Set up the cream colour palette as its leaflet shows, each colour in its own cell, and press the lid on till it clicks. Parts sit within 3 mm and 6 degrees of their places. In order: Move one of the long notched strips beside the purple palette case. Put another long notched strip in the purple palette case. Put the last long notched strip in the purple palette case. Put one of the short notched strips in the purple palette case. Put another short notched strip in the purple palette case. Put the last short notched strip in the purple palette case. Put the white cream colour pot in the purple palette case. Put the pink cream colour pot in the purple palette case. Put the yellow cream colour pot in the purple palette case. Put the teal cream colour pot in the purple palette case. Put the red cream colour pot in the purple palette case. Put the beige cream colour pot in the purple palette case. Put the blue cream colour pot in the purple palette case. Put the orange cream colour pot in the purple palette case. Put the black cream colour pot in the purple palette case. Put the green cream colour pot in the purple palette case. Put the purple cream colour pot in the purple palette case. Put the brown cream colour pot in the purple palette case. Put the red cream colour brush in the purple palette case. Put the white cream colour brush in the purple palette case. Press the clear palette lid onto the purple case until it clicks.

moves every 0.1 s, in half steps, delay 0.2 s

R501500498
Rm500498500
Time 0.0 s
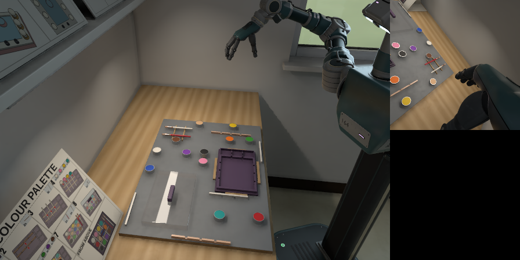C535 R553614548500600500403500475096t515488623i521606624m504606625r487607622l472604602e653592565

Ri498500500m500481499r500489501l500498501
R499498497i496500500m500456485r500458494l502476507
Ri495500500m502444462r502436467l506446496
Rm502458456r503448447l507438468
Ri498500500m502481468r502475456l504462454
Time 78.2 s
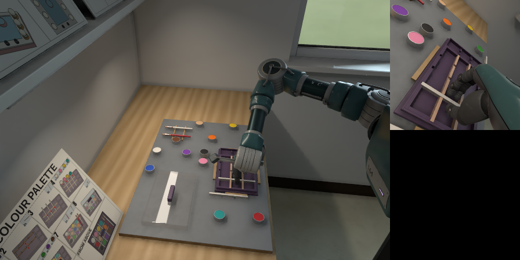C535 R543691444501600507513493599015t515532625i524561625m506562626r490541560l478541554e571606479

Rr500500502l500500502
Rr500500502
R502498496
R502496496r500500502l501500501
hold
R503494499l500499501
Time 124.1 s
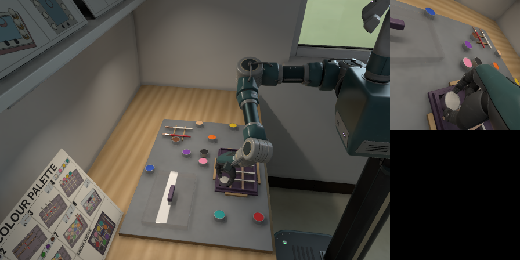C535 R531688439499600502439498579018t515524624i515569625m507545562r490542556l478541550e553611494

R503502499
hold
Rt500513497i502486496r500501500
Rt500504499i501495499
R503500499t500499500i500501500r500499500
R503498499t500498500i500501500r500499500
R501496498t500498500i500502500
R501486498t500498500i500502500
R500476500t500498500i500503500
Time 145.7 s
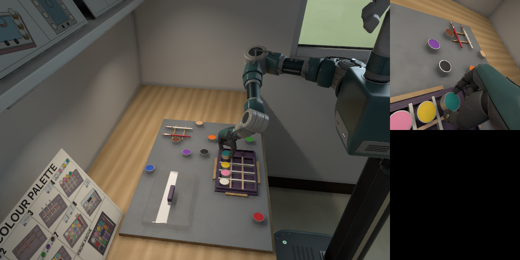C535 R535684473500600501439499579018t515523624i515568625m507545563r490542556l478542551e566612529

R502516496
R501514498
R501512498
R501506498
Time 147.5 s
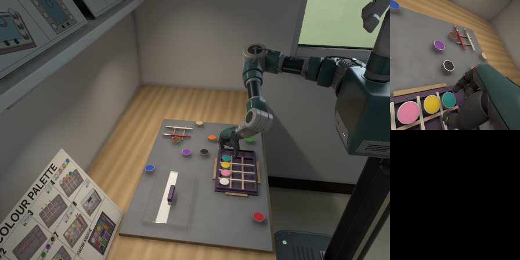C535 R537679463501600501433500574027t515517624i515575625m507543569r490541560l478540555e561608520

R534492392500478500500m500500503
R533496391500478500500r500500502
R533500391500478500500r500500502l501500501
R533504391500478500500r500500502l501500501
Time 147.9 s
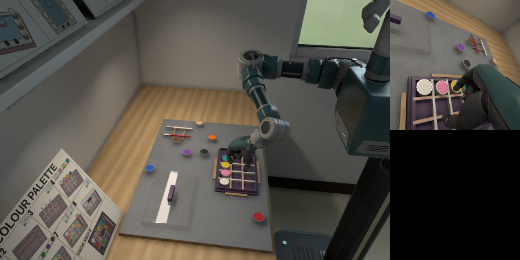C535 R544677441501600501422500563029t515516624i515577626m507543574r490541563l478540558e554609501

R533508391500478500500r500500502
R532512392500478500500l500500501e502538406
R530518400499480502500e509574426
R527524415497480501500e517590441
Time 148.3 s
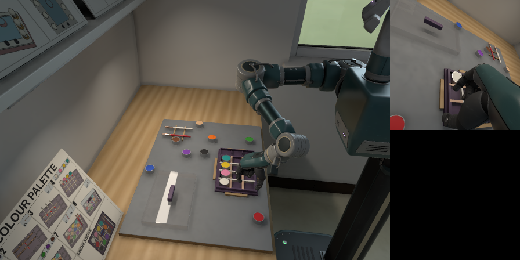C535 R550678418500600502413499550029t515516624i515577626m507543574r490541565l479539559e552613480

R518526444497486501500e519578465
R509524471499490502500e515556485
R504514488e508532497
hold
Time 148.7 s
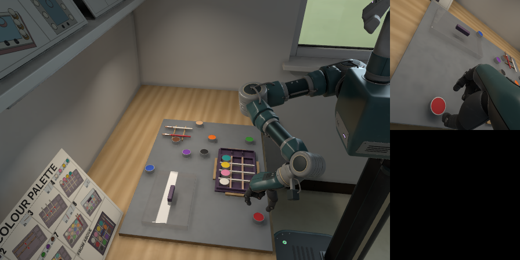C535 R554683403500600502408500539029t515516624i515577626m507543574r490541566l478539560e556628471

hold
hold
hold
R502500501
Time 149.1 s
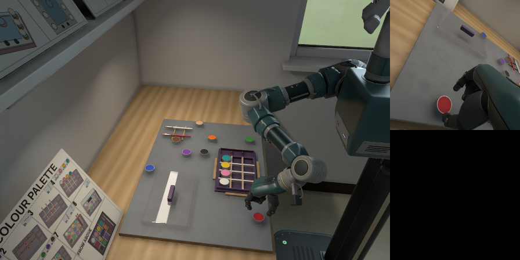C535 R554684402500600501407499538029t515516624i515577626m507543574r490541566l478539560e556630471

hold
R503500504
hold
R502500501
hold
R501502498
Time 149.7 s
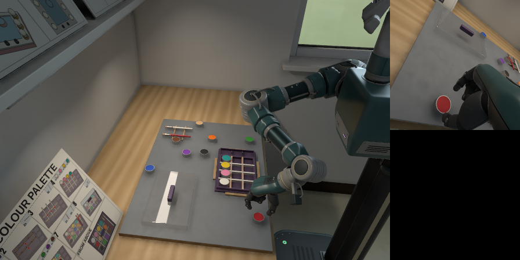C535 R555684402500600501407499538029t515516624i515577626m507543574r490541566l478539560e556630471

R501510498e504512502
R501518498e507524504
R501526498e511536506
R501530498t500503500i500497500e511534506
R503526499t500505500i500495500e509526505
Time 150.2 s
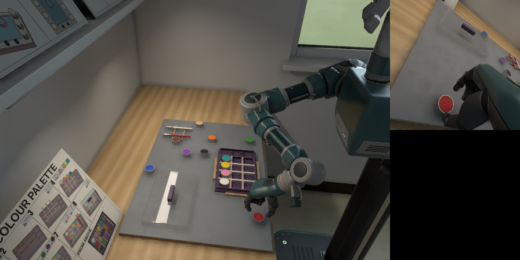C535 R554688402500600502407499538029t515516624i515577626m507543574r490541566l478539560e557634471

R503518499i500494500e507520504
Rt500505500i500494500e505514503
Rt500504500i500494500
Rt500504500i500494500
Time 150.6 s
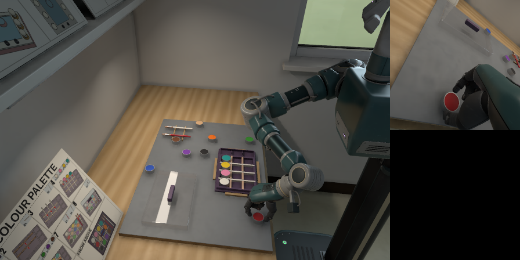C535 R555692402500600502407499538021t515521624i515571626m507543574r490541566l478539560e559639472

Ri501496499e504512505
Rt501509498i502490498m500500498r500500498l501500498
R502500501t501516496i502485496m500500497r500500497
Rt502518495i502483495m500500497l501500497
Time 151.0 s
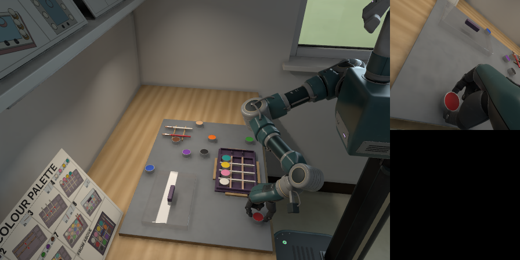C535 R555692402500600502407499538019t515522625i515569626m507543574r490541565l478539559e560640472

Rt501518496i502482495m500500497r500500497
R501498498m500500497r500500497l501500498
R501490498m500500497l500500498
R502478501m500500497r500500497l500500498
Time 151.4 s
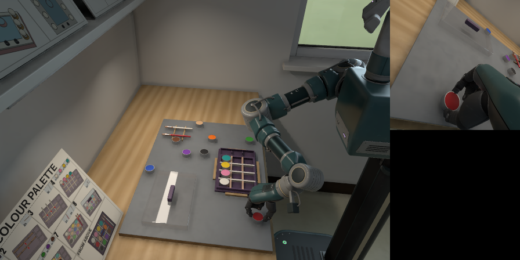C535 R554692402500600502407499538017t515524624i515568625m507543570r490540562l479540556e560640472

R501468507500504500500e489478503
R496464516500508500500m500500497r500501497l500501498e483460507
R488466536500516500500e478444520
R478470559500526500500m500500497r500501498l500501498e478440538
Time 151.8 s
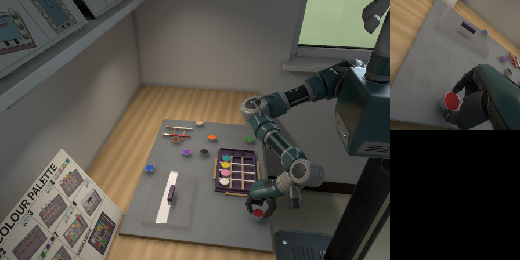C535 R554686404500600501409499540017t515524624i515568625m507543567r490541559l479540554e558636473

R473478578500532500500e483448554
R471484586500534500500e487454563
R469492590501534498500m500501499r500501499l500501499e490448567
R470500588501534498500e492436563
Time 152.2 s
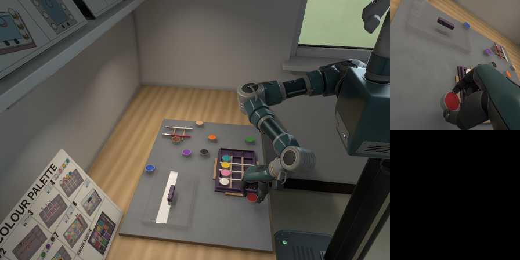C535 R549681418500600501419499559017t515524624i515568625m507543564r490541557l478541552e554625483

R473506578501532498500e496434547
R476510567502528501500e498442538
R484512544502522501500e500462522
R492514523500514500500e501484507
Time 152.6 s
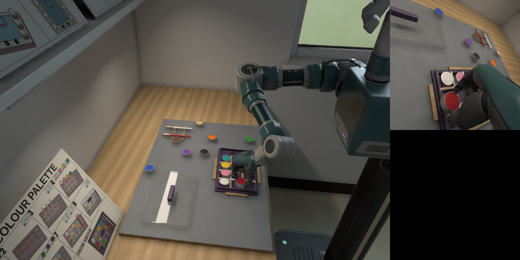C535 R543682435500600501434499575018t515524624i515568625m507544563r490542556l478542551e553612494

R498510508e496494503
hold
hold
hold
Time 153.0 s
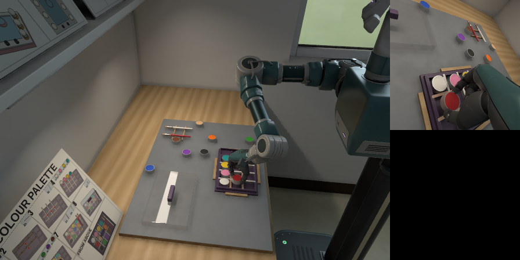C535 R541684439500600501439499579018t515524624i515568625m507544563r490542556l478542551e553610495

hold
hold
R502498496
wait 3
R502506496503500499500
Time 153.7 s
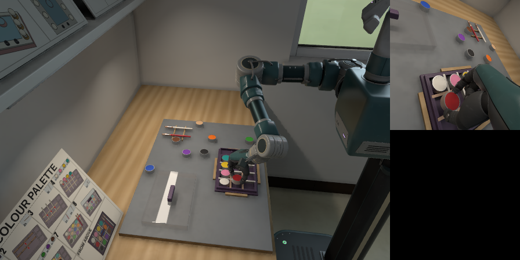C535 R541684439500600501439499579018t515524624i515568625m507544563r490542556l478542551e553610495

R502512496
R502516496
R501516498
R501514498
R503512499
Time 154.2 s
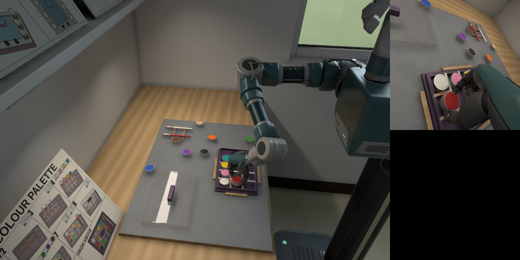C535 R541687438500600502439499579018t515524624i515568625m507544563r490542556l478542551e553611493

hold
hold
R501500498
hold
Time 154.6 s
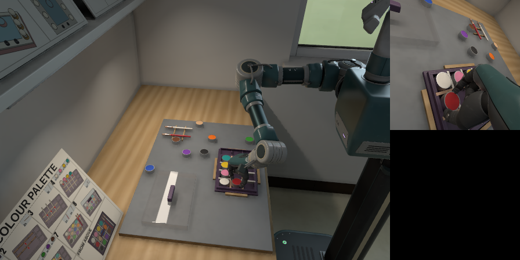C535 R541689438500600502439499579018t515524624i515568625m507544563r490542556l478542551e553612493

hold
Rt502513497i502487497m500501500
R501498498t500504499i500496499m500501500
Rt500499500i500501500m500499500
R501494498t500499500i500501500m500499500
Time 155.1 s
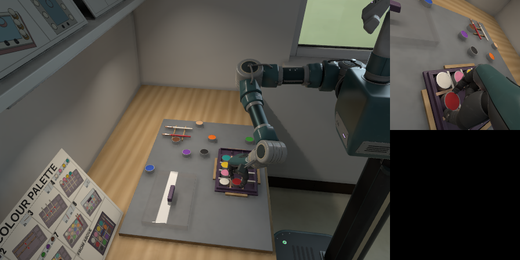C535 R541689438500600502439499579018t515523624i515569625m507545563r490542556l478542551e553612493

R503486499t500498500i500502500
R502476501t499500500i501500500
R498468512t500496500i500503500
R491464529t500498500m500500505r500499504l500500502
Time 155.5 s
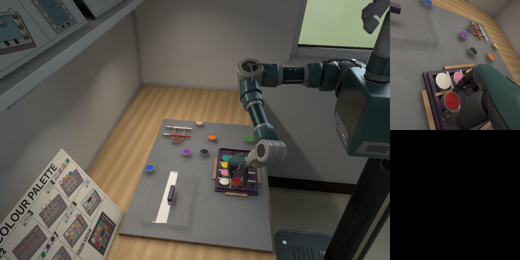C535 R541687438500600502439499579022t515521624i515571626m507544563r490542556l478542551e553610494

R484464557t501496500i500506500m500500506l501498505e511452557
R475470582t500499500i500502500m500500506r500497505l500499503e519450576
R470476597t500498500i500503500m499500506r500499505l501498505e528438585
R469484601m499500505r500500504e535448588
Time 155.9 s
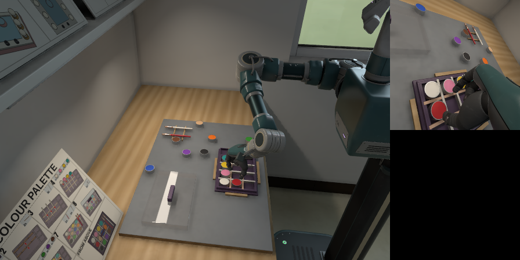C535 R539679447500600502439499579026t515518624i515575626m507544568r490541560l478541554e555602505

R468484600r500501503e540462584
R468490600t500499500m500500502r500500502l500500502
R466492600e550496590
R468494600r500500501e553504584
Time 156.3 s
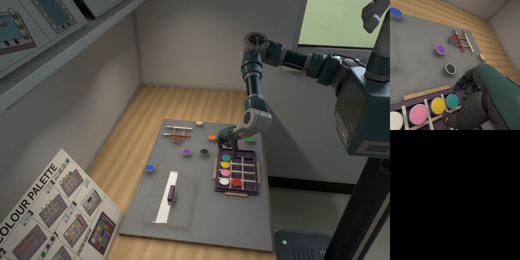C535 R532676468501600502439499579028t515517624i515577626m506544573r490540565l479539558e563594523

R467496602
R467496602
R468500600
R468502600
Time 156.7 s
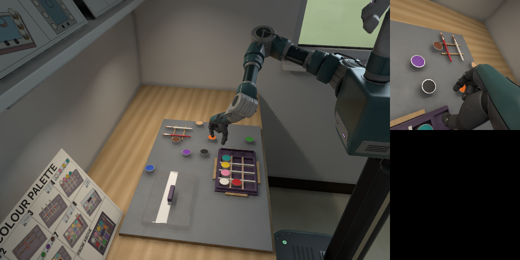C535 R525675490501600502439500579029t515517624i515577626m506543574r490540566l479539559e575594539

R465504601
R465506601
R468510600501500503500
R469514599e535506528
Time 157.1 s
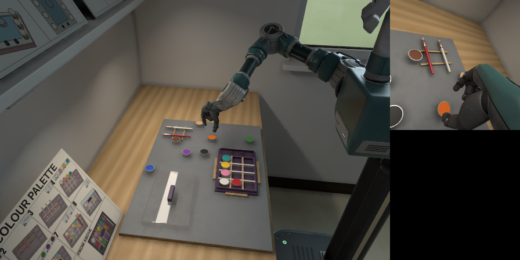C535 R518676512502600502439500579029t515516624i515577626m506543574r490540566l479539559e585595549

R471518591
R474522579
R484526552
R492522528
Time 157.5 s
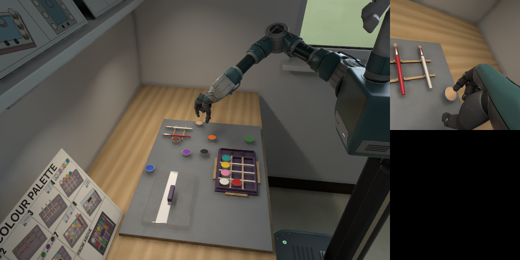C535 R512680532501600501439500579029t515516624i515577626m506543574r490540566l479539559e591597553

R498512508
hold
hold
hold
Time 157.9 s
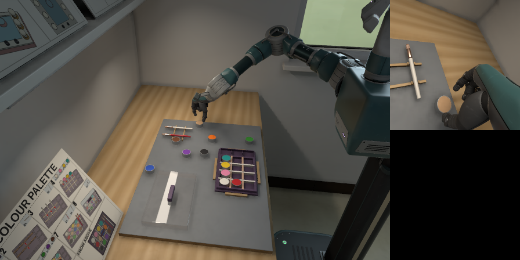C535 R510684538501600502439499579029t515516624i515577626m506543574r490540566l479539559e591599554

hold
R502508496
R503520499
R503528499
R503528499t500503500i500497500
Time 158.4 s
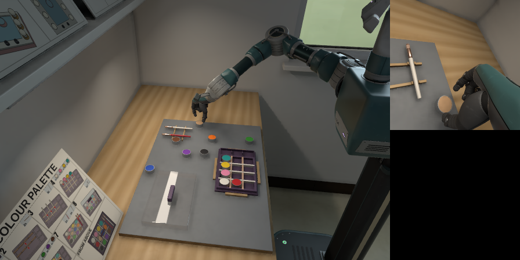C535 R510686538501600502439499579029t515516624i515577626m506543574r490540566l479539559e591600554

R501524498t500505500i500494500
R501518498t500505500
R501508498500500500500t500505500i500494500
Rt500504500i500494500
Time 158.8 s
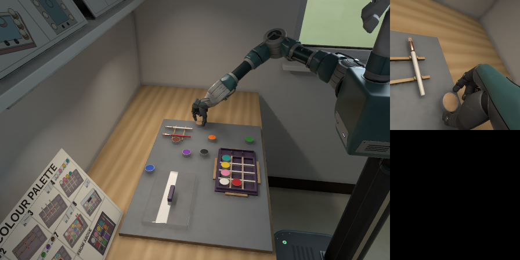C535 R510691539501600502439499579023t515520625i515573626m506543574r490540566l479539559e589602553

Rt500504500i500494500
Rt500503499i500495499
Rt501510498i501489497m500500498r500500498l500500498
Rt501517496i502484495m500500497r500500497l501500497
Rt501518495i502484495m500500497
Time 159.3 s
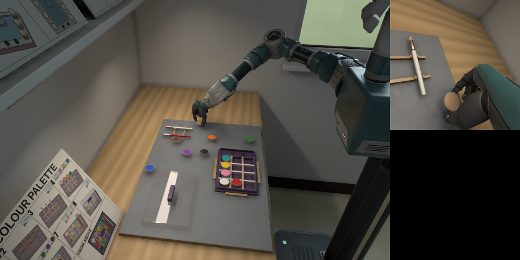C535 R510692539501600502439499579020t515522625i515569626m506543574r490540566l479539559e589602553

Rt501519495i502483495m500500497r500500497l501501497
R504496497t502519495m500500497r500500497
R504486497t502518496m500500497l500500498
R502474496m500500497r500500497l500500498
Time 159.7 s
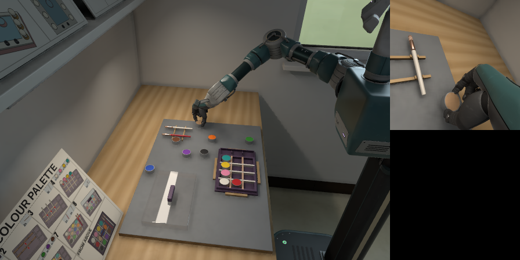C535 R510692539501600502439499579018t515523624i515568625m506544570r490540562l479540556e589602553

R505462487
R511458470m500500497r500501497l500501498
R523462442
R534468418m500500497l500501498
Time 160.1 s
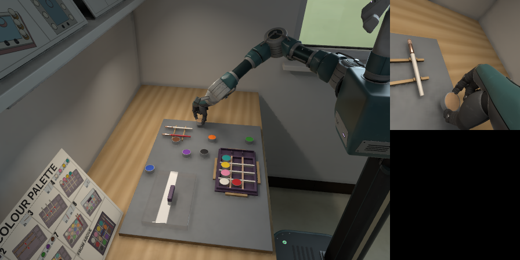C535 R511686537501600502439499579018t515523624i515568625m506544567r491540559l479540553e591600554

R538474402m500501498r499501499e476480481
R540480397
R541486395
R541490395m500501499r500501499
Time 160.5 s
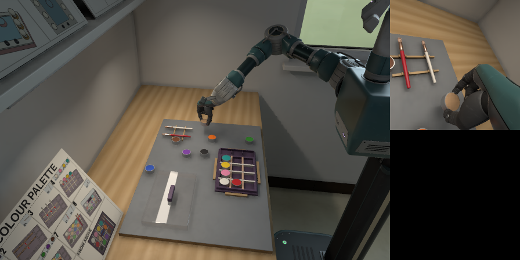C535 R517680520500600502439499579018t515523624i515568625m506544564r490541557l478541551e586596550

R541494395
R542496393
R542498393
R541498395
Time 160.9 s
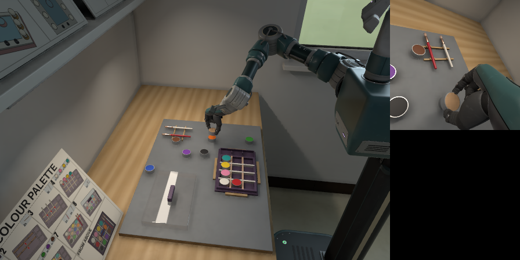C535 R525678498500600502439499579019t515523624i515568625m506545563r490542556l478541551e576596541

R541502395e445506428
R541504395498500499500e447508420
R541508395
R540510397
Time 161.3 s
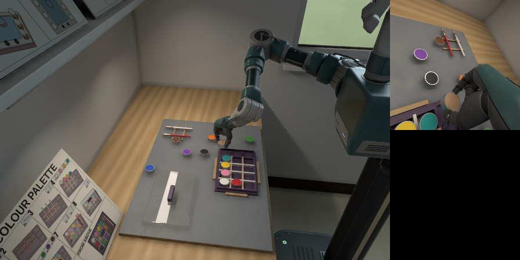C535 R533678476500600502439499579019t515523624i515568625m506545562r490542556l478541551e565597526

R538514402
R534520414e468502411
R524522441e479494428
R513518466
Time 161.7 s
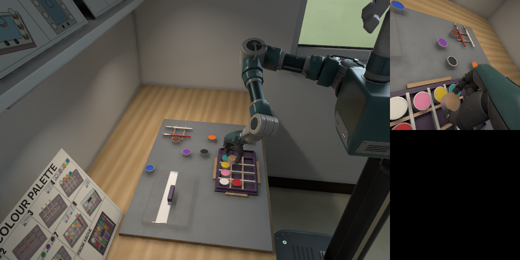C535 R541681455500600501439499579019t515523624i515568625m506545562r490542556l478541551e556601507

R506510488
R502504496
hold
hold
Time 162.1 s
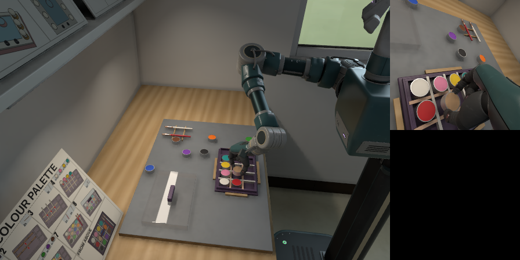C535 R543684449500600501439499579019t515523624i515568625m506545562r490542556l478541551e555601502

R501506498
R501512498501500498500
R499516497
R499516497
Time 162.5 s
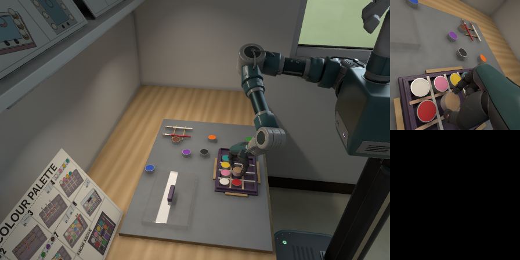C535 R543685449501600501439499579019t515523624i515568625m506545562r490542556l478541551e554602502

R501514498
R503510499
R501506498
hold
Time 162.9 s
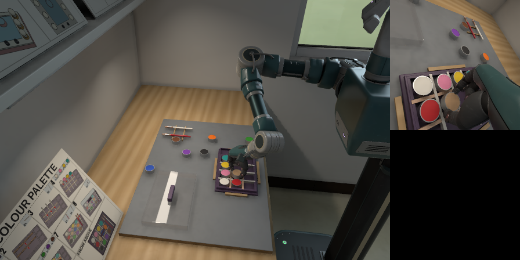C535 R543688449501600502439499579019t515523624i515568625m506545562r490542556l478541551e554604501

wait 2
Rt501509498i502491498
R503498499t500501500i500499500
Rt500499500i500501500
R501494498t500499500i500502500
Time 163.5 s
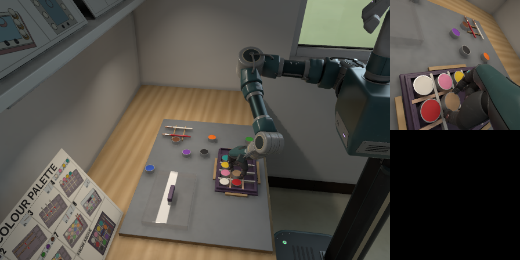C535 R542688449501600502439499579019t515523624i515568625m506545562r490542556l478541551e554604501

R502484496t500498500i500502500
R499474497t500501500i500499500
R487466500500494500500t500496500i500504500m500499502r500499501l500499501
R470462502500484500500t500499500i500503500m500499505r500497503l501498503
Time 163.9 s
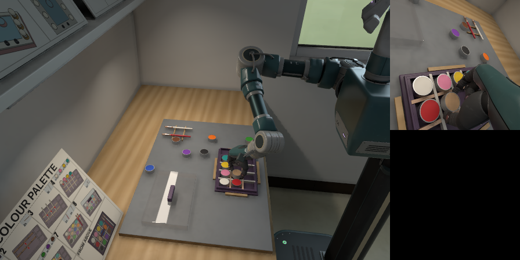C535 R542686449501600501439499579023t514520624i515571625m506545562r490542556l478541551e554602501

R441464505500474500500t500496500i500506500m500499506r500499506l500498505
R417468508499466502500m500500506r500499505
R400476511499462502500m500500506
R393482510500462500500t501499500m500499505r500500502l501500502
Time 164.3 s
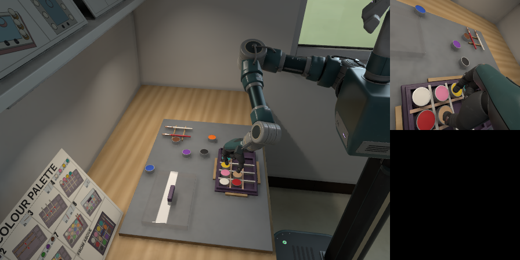C535 R533679450501600501429500571027t514518624i515575625m506544568r490540561l478539555e556595507

R391488510500462500500r500500502
R391492510499462502500m500500502r500500502l501500502
R390496512499462502500r500500502l500500502
R389498509499462502500r500500502
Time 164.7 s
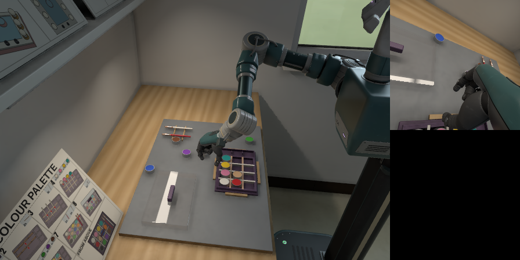C535 R511676453502600501413501549028t515517624i515577625m506543573r490540564l479539557e558593512

R389502509499462502500
R389504509498462504500l500500501
R391510510498462504500
R394514508499462502500
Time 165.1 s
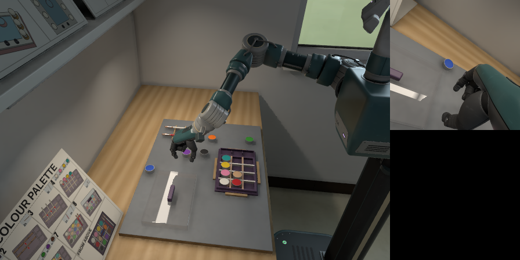C535 R488676456502600502403501523029t515517624i515577625m506544574r490540566l479539559e558597512

R403522508501464503500
R418526506498466504500
R446528503498474504500
R472526501499486502500
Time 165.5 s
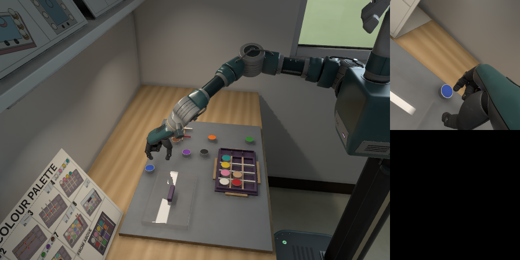C535 R466680459501600502400502497029t515517624i515577625m506544574r490540566l478539560e555607504

R492516498499494502500
R499506497
hold
hold
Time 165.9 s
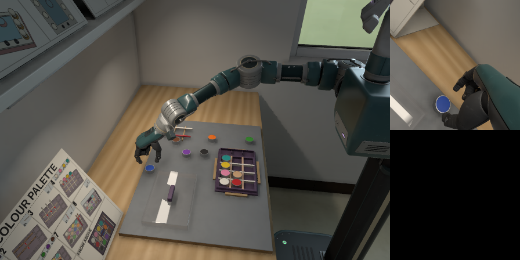C535 R460684460501600501401501487029t515517624i515577625m506544574r490540566l478539560e554612502

R505510496
R505520496502500501500
R504528497
R502528496t500503500i501497500
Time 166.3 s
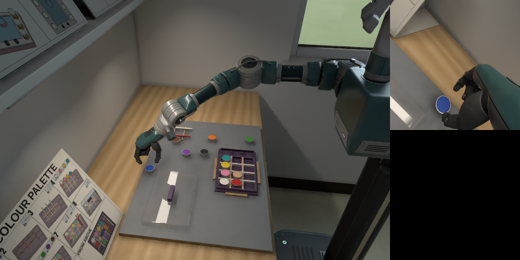C535 R461686459501600501401501487029t515517624i515577625m506544574r490540566l478539560e554613501

R504526497t500505500i501495500
R503518499t500505500i500495500
Rt500505500i500495500
Rt500504500i500495500
